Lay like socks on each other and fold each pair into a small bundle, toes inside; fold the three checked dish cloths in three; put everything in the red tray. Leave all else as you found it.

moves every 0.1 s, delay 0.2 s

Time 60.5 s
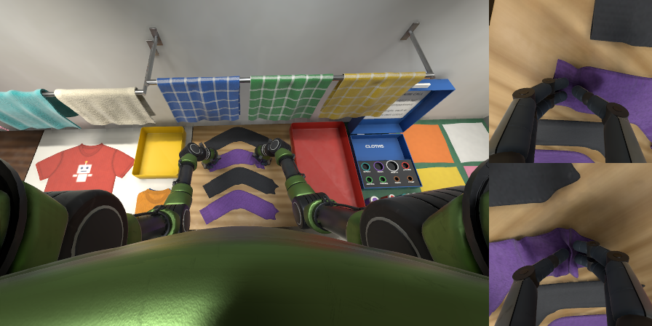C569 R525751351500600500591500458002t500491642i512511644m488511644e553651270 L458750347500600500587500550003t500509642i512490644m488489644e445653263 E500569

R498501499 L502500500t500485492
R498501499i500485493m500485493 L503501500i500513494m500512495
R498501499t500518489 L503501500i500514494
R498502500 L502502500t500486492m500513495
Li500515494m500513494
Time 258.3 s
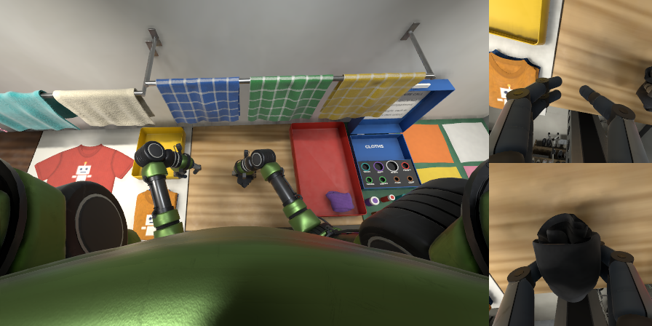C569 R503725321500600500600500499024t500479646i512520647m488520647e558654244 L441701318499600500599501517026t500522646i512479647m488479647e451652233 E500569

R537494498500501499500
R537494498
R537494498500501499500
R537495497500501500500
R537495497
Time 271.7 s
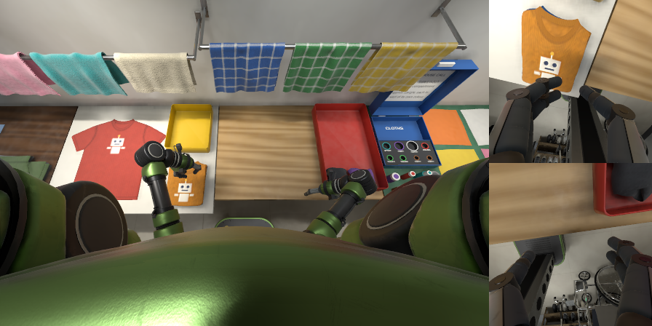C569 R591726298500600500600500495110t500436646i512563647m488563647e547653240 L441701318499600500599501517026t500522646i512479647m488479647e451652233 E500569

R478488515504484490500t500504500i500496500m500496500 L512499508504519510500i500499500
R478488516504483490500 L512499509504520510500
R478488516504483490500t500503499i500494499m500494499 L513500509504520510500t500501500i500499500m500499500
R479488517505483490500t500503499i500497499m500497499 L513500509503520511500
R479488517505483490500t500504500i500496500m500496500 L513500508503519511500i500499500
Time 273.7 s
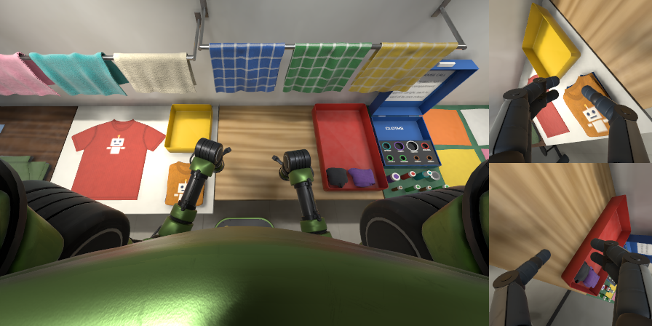C569 R556707331535577554547436561059t500461646i512537647m488537647e560651227 L462700337466577555546564438034t500526646i512475647m488475647e441653238 E500569

R478491522516484493500t500503500 L512498515516516507500
R478491522515484493500t500506499i500495499m500495499 L512498516516516507500
R478491522515484493500t500505500i500495500m500495500 L512498516515516507500m500499500
R478490523515484493500t500504500i500495500m500495500 L511499516515516507500
R478491523516484493500t500501500i500499500m500499500 L511498516515516507500
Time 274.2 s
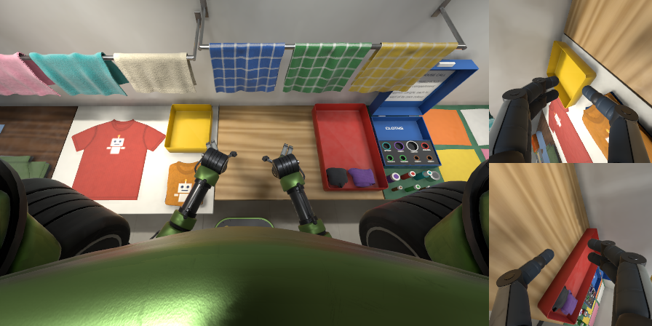C569 R546703341526558577526419553048t500467645i512533646m488533646e564651226 L467699345475558578524581447035t500527646i512474647m488475647e438652234 E500569

R478491523516484493500t500505499i500496499m500496499 L511498516516516507500
R480491522516484493500t500501500i500499500m500499500 L510497517516515506500
R484489522517488494500t500504500i500496500m500497500 L509495518518512505500
R488488522519493496500t500501501i500498501m500498501 L506491520519507503500
R491487523521496498500t500503500i500498500m500498500 L505489522521504502500
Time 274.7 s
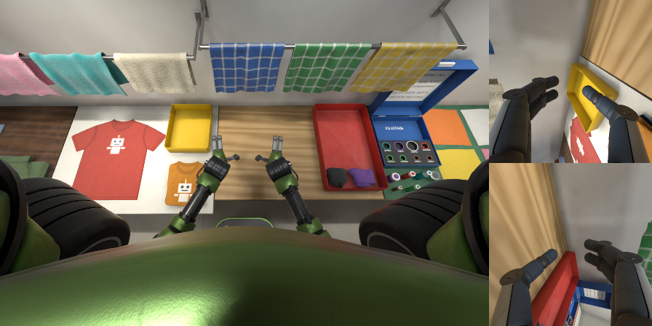C569 R536699352511536593505407536040t500472645i512529646m488529646e565651228 L472698353490536593505593464036t500527646i512474647m488474647e437652232 E500569

R492488523522497499500t500499500m500499500 L505487523521503501500
R493488523522497499500t500499500 L505487523522503501500
R493488523522497499500 L505487523522503500500
R493487523521497499500 L505487523522503500500
R493487524521497499500 L504487523521503501500
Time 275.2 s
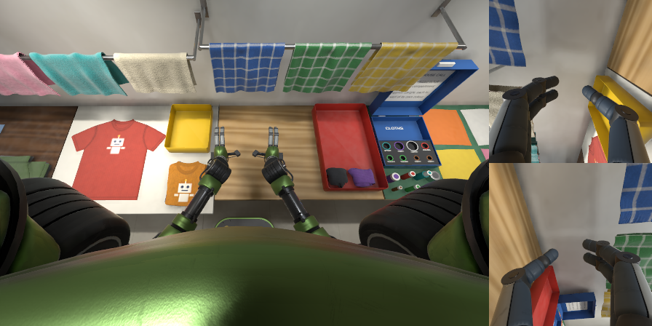C569 R532693363506505600500400505037t500472645i512526646m488527646e564652231 L475692363496505600501600495036t500527646i512474647m488474647e438652234 E500569

R493487524521497499500 L504487524521503501500
R493487523522497499500 L504488523521503501500
R494488520521498499500 L504488520521502501500
R495489516520499500500 L504489516520501501500
R497489514519499500500 L503489514520500500500
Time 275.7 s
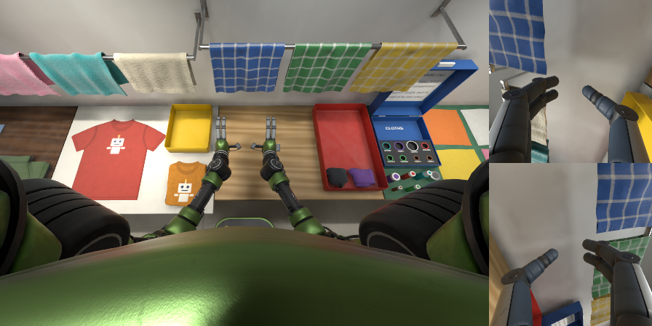C569 R530686373502473596499404473037t500472645i512526646m488527646e560653239 L477686374500474596500596526036t500527646i512474647m488474647e442654241 E500569

R498489513520500500500 L503489513520500500500
R498488514520500500500 L503488514521500500500
R497488514521500500500 L503487514521501500500
R497487515521499500500 L503487515521501499500
R496488514520499500500 L503488514520501499500
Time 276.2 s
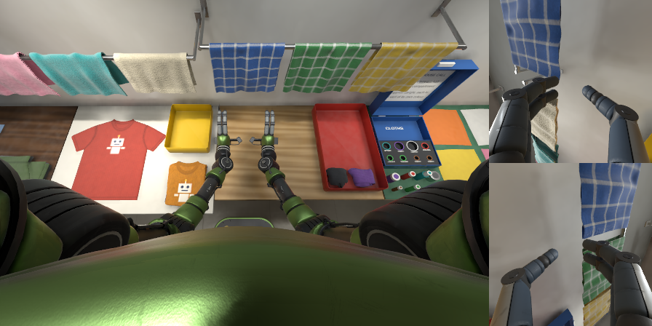C569 R528682380502447585499415447037t500472645i512526646m488527646e555654252 L478681380500446584499584554036t500527646i512474647m488474647e448654253 E500569

R497490509515499500500 L503490509514501499500
R498494504 L502494504508501500500
L501497499
hold
hold
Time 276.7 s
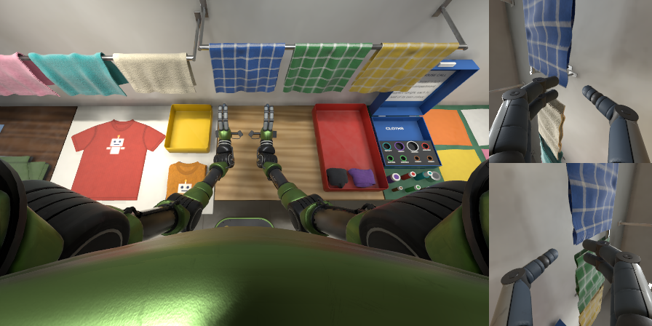C569 R527678384501429571499429429037t500472645i512526646m488527646e550652266 L479677384501429571501571571036t500527646i512474647m488474647e453652267 E500569

hold
hold
R499491504 L500492504
R499483507 L499484508
R498475509 L498477510
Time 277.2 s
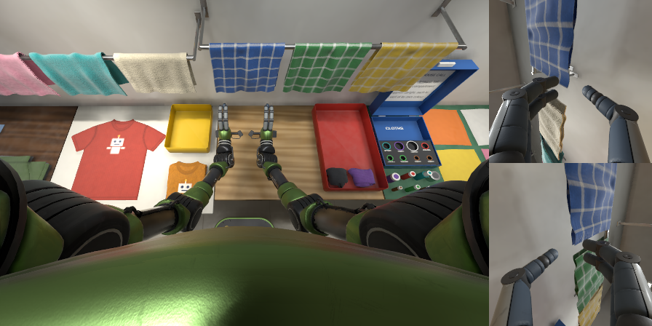C569 R527677384501429571499429429037t500472645i512526646m488527646e549652267 L479677384501429571501571571036t500527646i512474647m488474647e454651269 E500569

R498474509500499500500 L498475510
R498474510 L498475510
R499476510 L499476510
R499483507 L499484507
L500491503
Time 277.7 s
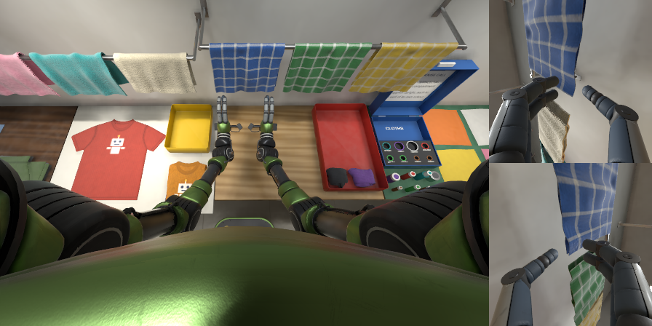C569 R527668389500429571500429429037t500472645i512526646m488527646e550652265 L478668389501429571501571571036t500527646i512474647m488474647e452652267 E500569

R500497500 L500497500
hold
hold
hold
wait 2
L500499498
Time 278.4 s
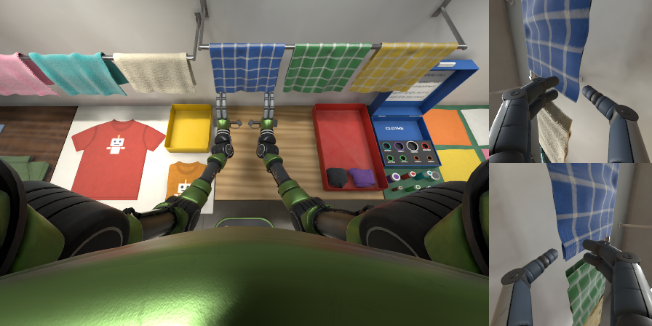C569 R526665390500429571500429429037t500472645i512526646m488527646e551652265 L478665391501429571501571571036t500527646i512474647m488474647e452652266 E500569

hold
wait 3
R500496496 L500497497499499500500
R499493493500501500500 L500494495
R499488492 L500490493
R499485492 L500487493
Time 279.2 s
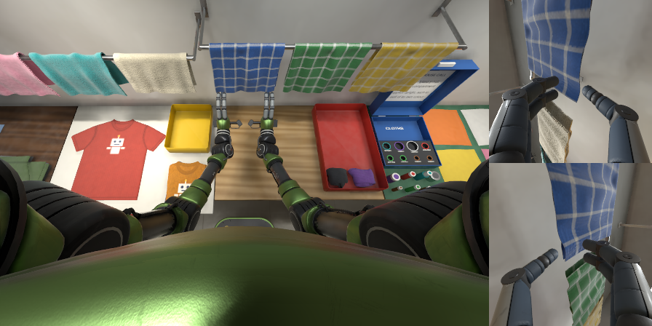C569 R526664390500429571500429429037t500472645i512526646m488527646e551652264 L478665390501430571500571570036t500527646i512474647m488474647e452652266 E500569

R500485494 L500486494
R500487496 L500487495
R500488497 L500488497
R500489498 L500489497
R500492498 L500492498
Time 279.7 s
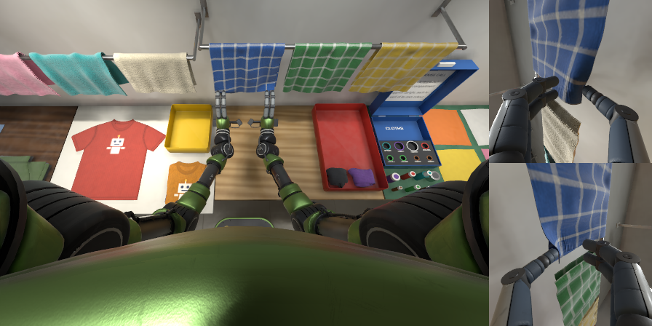C569 R526659388501429571499429429037t500472645i512526646m488527646e552653260 L478659388500430571500571570036t500527646i512474647m488474647e450653261 E500569

R500495498
hold
hold
hold
hold
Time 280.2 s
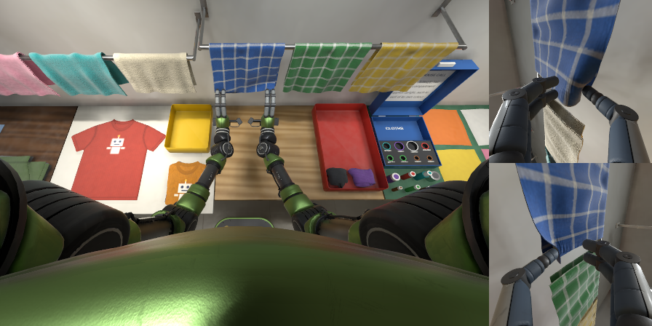C569 R526656387501429571499429429037t500472645i512526646m488527646e553653259 L478657388500430571500571570036t500527646i512474647m488474647e450653260 E500569

hold
R500506500 L500506500
R500512501 L500512501501501500500
R500518503 L500518502
R500518504 L500519503
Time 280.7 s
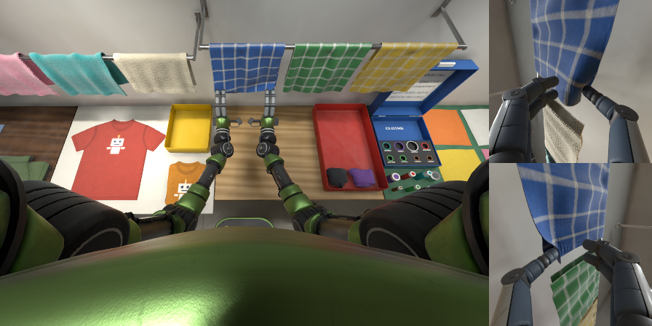C569 R526657387501429571499429429037t500472645i512526646m488527646e553653259 L478658388500430571500571570036t500527646i512474647m488474647e450653260 E500569

R499516504 L500516505
R500511504 L500511506
R500506503
R500499501 L500499501
R500494499 L500494499
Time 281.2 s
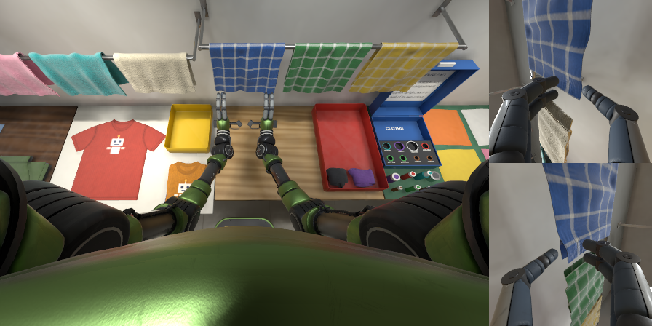C569 R526664389501429571499429429037t500472645i512526646m488527646e551652264 L478665390501429571501571571036t500527646i512474647m488474647e452652265 E500569

R500490498 L500491499
R500488498 L500488499
R500488499 L500488499
R500488499 L500488499
R500488499 L500488499
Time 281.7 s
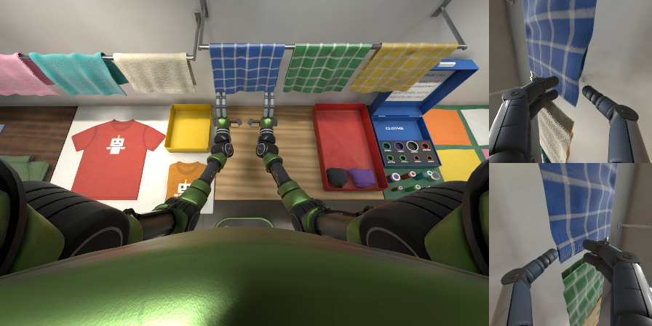C569 R526662390501429571499429429037t500472645i512526646m488527646e551653263 L478663391501429571501571571036t500527646i512474647m488474647e452652265 E500569

R500488499 L500488498
R500489498 L500488498
R500492498
L500495499501500499500
hold
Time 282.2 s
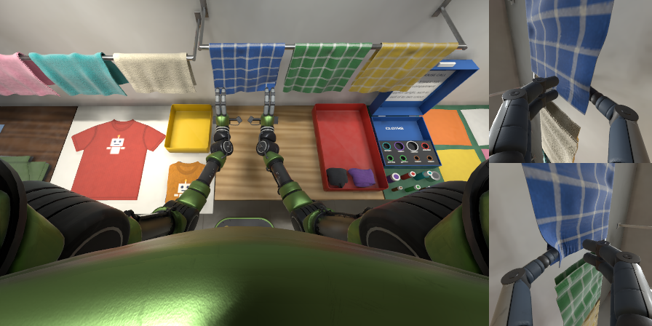C569 R526657390501429571499429429037t500472645i512526646m488527646e552653261 L478658390501429571501571571036t500527646i512474647m488474647e451653263 E500569

hold
hold
hold
hold
R500500499t500503500i500498500m500497500 L500500499t500498500i500501500m500501500
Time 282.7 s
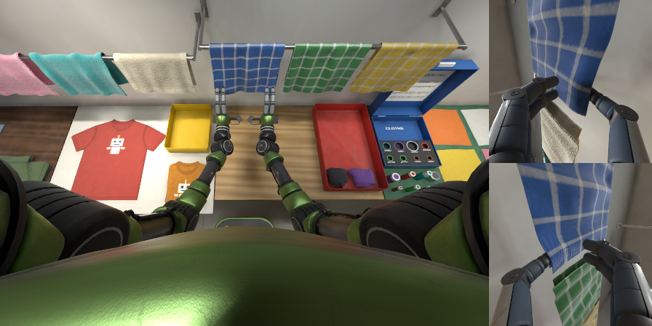C569 R526656390501429571499429429037t500472645i512526646m488527646e552653261 L478657390500429570501570571036t500527646i512474647m488474647e451653263 E500569

R500501500t500504499m500498500 Lt500495499i500504499m500504499
R500501501t500503500m500498500 L500501500t500496500i500504500m500504500
R500501501t500504500i500496500m500496500 L500501501t500495499i500504499m500504499
R500501501 L500502501t500490497i500508498m500508498
R500501501t500504500i500496500m500496500 Lt500495500i500505500m500505500
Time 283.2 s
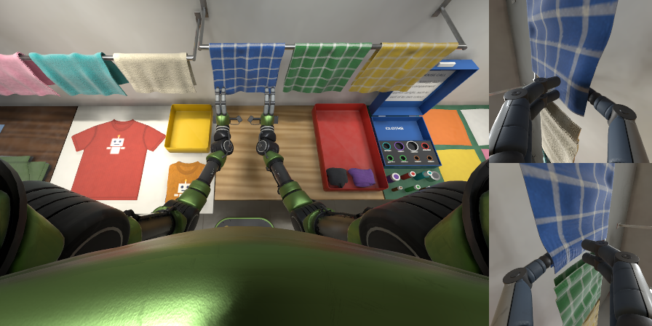C569 R526657390501429571499429429032t500476645i512524646m488525646e552653261 L478658391500429570501570571029t500523645i512477647m488477647e451653263 E500569

R500501501t500504500i500496500m500496500 L500501500499500501500t500497501
R500502500500499501500t500504500i500496500m500496500 L500501500t500499502i500503501m500502501
R500502500t500504500i500496500m500496500 L500501500t500497501i500504501m500504501
R500502500t500504500i500496500m500496500 L500501500t500495500i500505500m500504500
R500501501t500504500i500496500m500496500 L500501501i500505500m500505500
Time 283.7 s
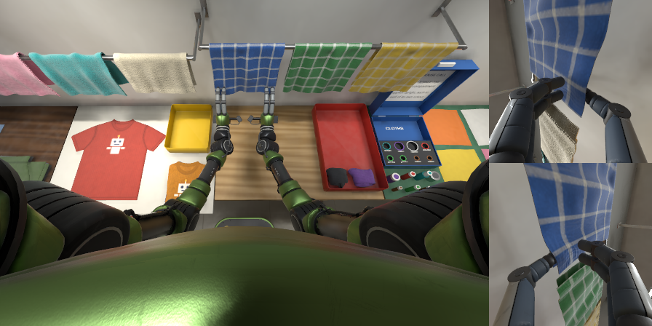C569 R526658391501429571500429429020t500481645i512519646m488519646e551653262 L478659391501429571501571571016t500516646i512484647m488483646e451653264 E500569

R501501501t500504500i500496500m500496500 L500501501t500497499i500503499m500502499
R501501501t500504500i500496500m500496500 L500501501t500491496i500507497m500507497
R500502500t500504500i500496500m500496500 L500501500t500484492i500512495m500512495
Rt500504500i500496500m500496500 Lt500483491i500513494m500514494
R500500499t500504500i500496500m500496500 Lt500488494i500510496m500510496
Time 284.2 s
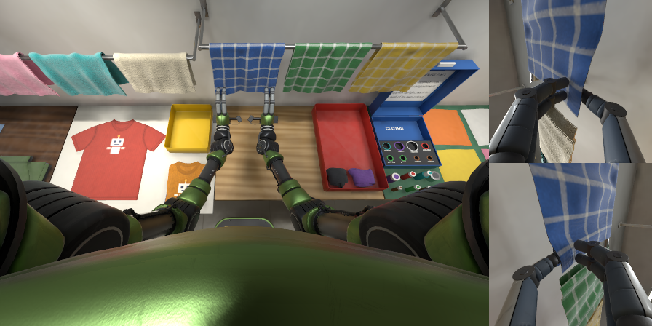C569 R526659392501430571500429430009t500487645i512513646m488513646e551653263 L478659392501430571501571570001t500508644i512491645m488490645e451652265 E500569

Rt500504500i500496500m500496500
Rt500504500i500496500m500496500
Rt500504500i500496500m500495500
Rt500505500i500495500m500495500
Rt500506500i500494500m500494500
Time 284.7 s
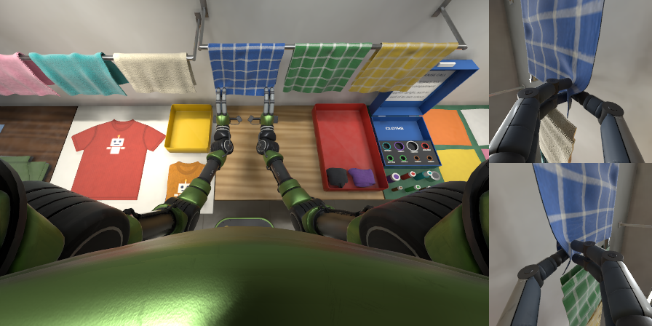C569 R526659392501430571500429429000t500492646i512509647m488509647e551652264 L478660392501429571501571570000t500504642i512494644m488493644e452652265 E500569

Rt500501499i500493499m500493499
Ri500492498m500492498
Rt500513495i500490496m500490496
Rt500521491i500487493m500486493
Rt500526487i500483491m500483491
hold
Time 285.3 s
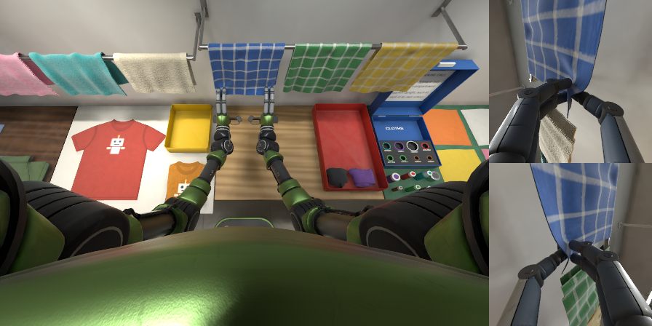C569 R526659392501430571500429429000t500491647i512506648m488506648e551652264 L478660392501430571501571570000t500504642i512494644m488493644e452652265 E500569

hold
R500499498m500483491
hold
hold
hold
R500499499
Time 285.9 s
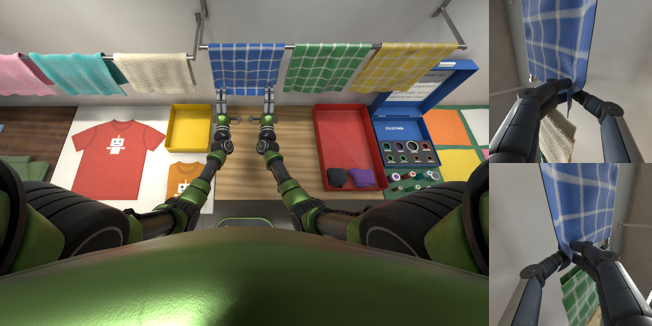C569 R526659392501429571500429429000t500492647i512507648m488506648e551652264 L478660392501430571501571570000t500504642i512494644m488493644e452652265 E500569

R500499498
R500503490496500499500 L499503490495499500500
R500508478489501499500 L499507478489499500500
R500512467484501499500 L500510467484499500500
R500512462482500500500 L500510462483500500500
R499513465483500500500 L500512464483500500500
R499515470483500500500 L500515469483500500500
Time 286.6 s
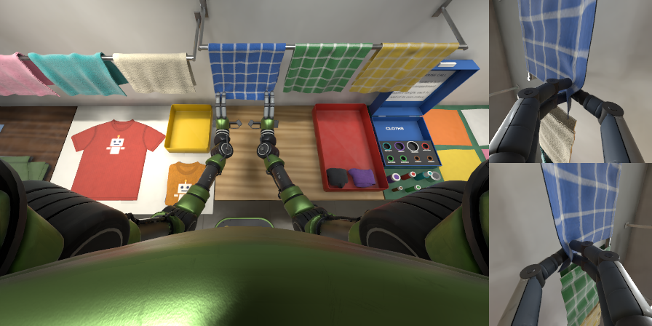C569 R526662386501437578499422437000t500492647i512507648m488506648e554654254 L478662387500437578500578563000t500504642i512494644m488493644e449654256 E500569

R500517475483500500500 L500518474483500500500
R500519476483500500500 L500518477483500500500
R500518476484500500500 L500518476483500500500
R499517475484500500500 L501517475484501500500
R499512480488499500500 L501512480488501500500
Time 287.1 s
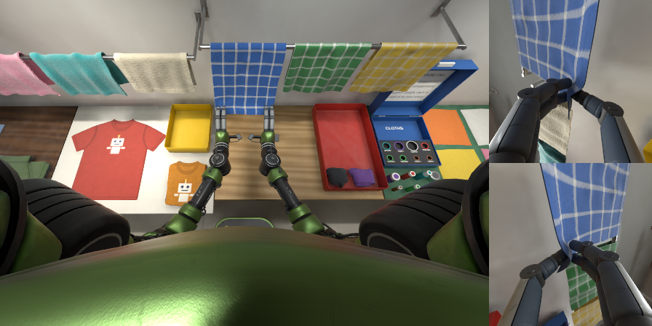C569 R526669374501459591499409459000t500492647i512507648m488506648e560654240 L478669375500459591500591541000t500504642i512494644m488493644e442654241 E500569

hold
R500502496 L500502496
hold
hold
hold
